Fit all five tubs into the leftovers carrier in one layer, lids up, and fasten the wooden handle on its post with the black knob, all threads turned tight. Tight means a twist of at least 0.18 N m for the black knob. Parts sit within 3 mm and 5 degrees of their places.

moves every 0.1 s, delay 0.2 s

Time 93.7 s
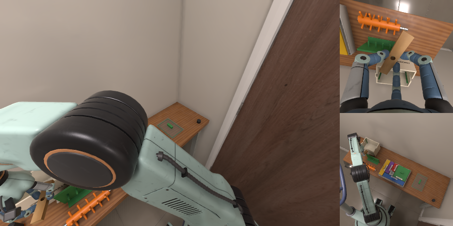C540 R398616277502600501407502463026t500474647i515510646m483510646e482532274 E455540

R541500540500524499500
R541500540500524499500
R542501540500524499500
R541502539500524499500
R540503538500524499500
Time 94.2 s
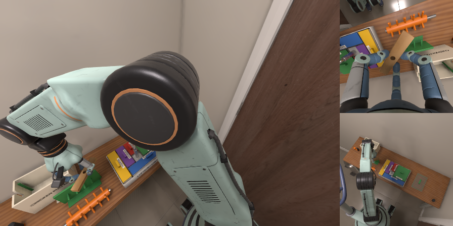C540 R421615299502600499400502508026t500474647i515510645m483510645e499522280 E455540

R541504539500524499500
R540505538501523499500
R537505536501522499500
R531504530500518499500
R525503524500515499500
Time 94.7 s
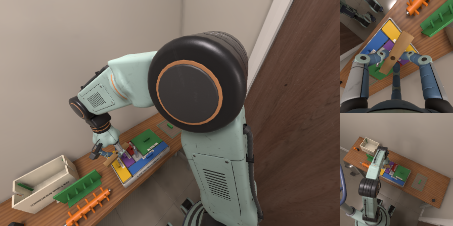C540 R444617320502600497414503552026t500474647i515510645m483510645e512517282 E455540

R517502517501510499500
R510501510501506499500
R505500504
hold
hold
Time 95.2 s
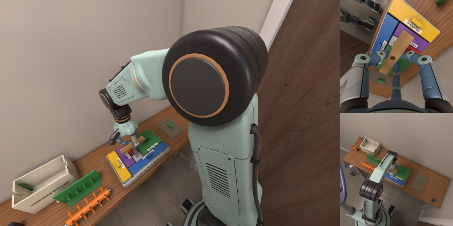C540 R456618332502600497430504571026t500474647i515510645m483510645e515517284 E455540

hold
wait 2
R500501500500500499500
R499502501499500497500
R497503501498500496500
R498504501499500497500
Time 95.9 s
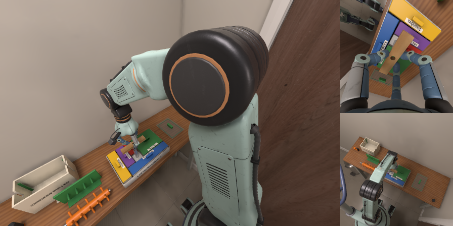C540 R457619332503600497430504571026t500474647i515510645m483510645e515517284 E455540

R499505500
R500505500
R500505500
R500505500
R500504500
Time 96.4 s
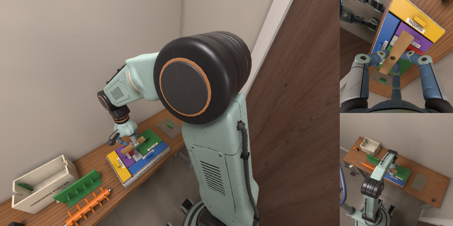C540 R456621333507600496430508571026t500474647i515510645m483510645e512518286 E455540

R500503500
R500503500
R500504500
R500504500
R500504500
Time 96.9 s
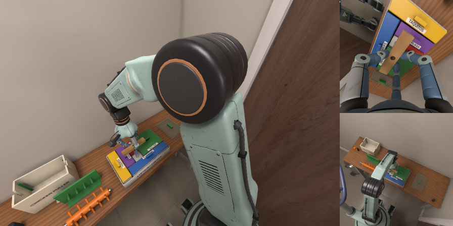C540 R456623332507600496430508571026t500474647i515510645m483510645e511519287 E455540

R500505500
R500505500
R500504500
R500504500
R500505500
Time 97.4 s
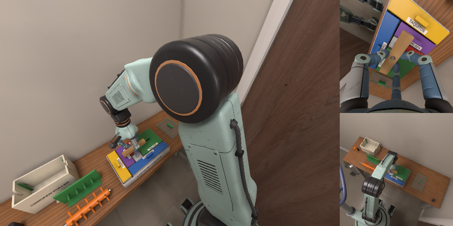C540 R456625332507600496430508571026t500474647i515510645m483510645e511519287 E455540

R500505500
R500505500
R500505500
R500500500
Rt500508497i501496500
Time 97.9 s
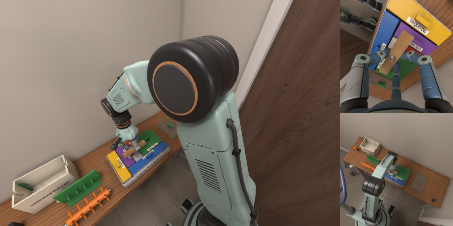C540 R456628333507600496430508571026t500474647i514509645m483510645e510520288 E455540

hold
hold
hold
hold
Rt500506498i500496499m500497500
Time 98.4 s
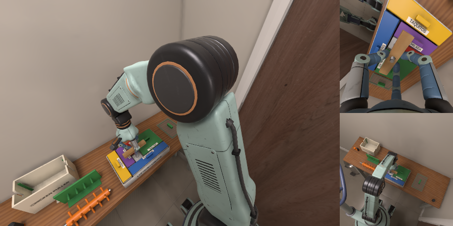C540 R456628333507600496430508571026t500474647i515510646m483510645e510520288 E455540

Rt500503499i500498500m500499500
Rt500499500i501500500m499500500
Rt500497500i503501500m497501500
Rt500495500i505502500m495502500
Rt500493499i512506500m490505500
Rt500495500i510506501m492505501
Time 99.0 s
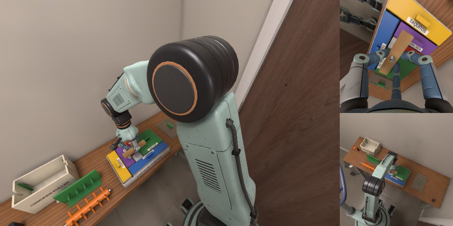C540 R456628333507600496430508571030t500471647i516510646m482511646e510520288 E455540

Rt500499500i508504501
Rt500502500
hold
Rm499500500
hold
hold
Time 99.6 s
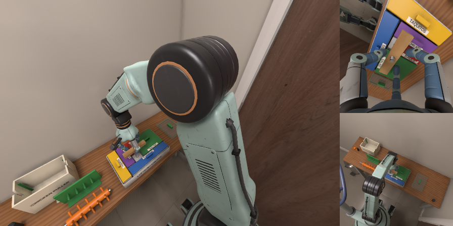C540 R456628333507600496430508571047t500468647i527516647m473516647e510520288 E455540

R501492500
R503484502500499500500
R513478509504497502500t500504499i495497499m505497499
R525474518508496503500t500503500i498499500m502499500
R538481527511494505500t500503499i496498499m504498499
R547490534514493506500t500499500i501500500m499500500
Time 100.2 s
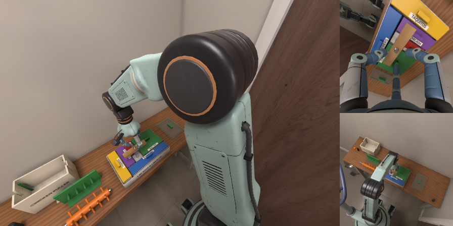C540 R460621335505600500428504569043t500470646i525515646m474515646e514518285 E455540

R550496536516492505500t500499500
R550496537516492504500t500499501m499501501
R550496537515492503500
R551497538512492502500
R551499539509493501500
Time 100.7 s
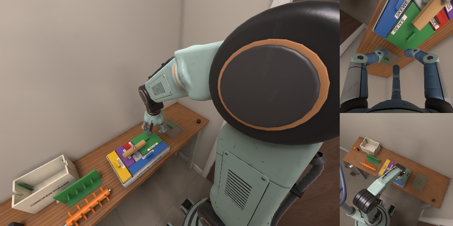C540 R485615355493597525420480557043t500470646i525514646m474515646e528512274 E455540

R549500538506493499500
R549501539502493498500
R549501540499493497500
R550502540495493495500
R549503540492493494500
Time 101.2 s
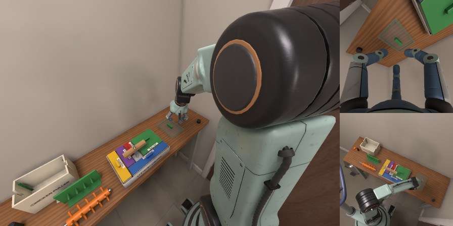C540 R513615376489593534413474542043t500470647i525514646m475515647e528513277 E455540

R549505541489493494500
R548507540488493494500
R546515538488494494500
R542525534488494494500
R534538528490495495500
